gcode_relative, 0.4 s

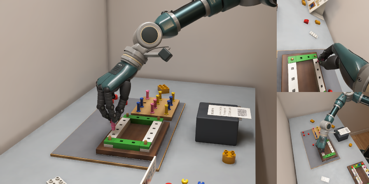R 349 -606 92, 6 0 -100, 100 -7 6, 0, tips 16 40 125, 24 51 125, 6 54 126, -10 43 56, -22 42 51. Base. Camera 829 74 443, -60 -73 -33, -77 64 0

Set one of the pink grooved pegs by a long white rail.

G91 G1 X2.0 Y1.9 Z-2.7 A-0.1 B0.0 C1.8 S0.0
